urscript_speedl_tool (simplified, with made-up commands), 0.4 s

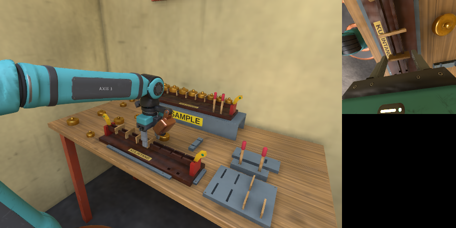R -75 400 632, 0 100 0, 57 0 82, 66. Base. Camera 479, 1 41 91, 100 -1 0

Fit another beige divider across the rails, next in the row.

speedl(in_tool([-0.079, -0.007, -0.099, 0.00, 0.00, 0.00]), a=5)
rq_move(103)
set_base([0.000, 0.000, 0.000])
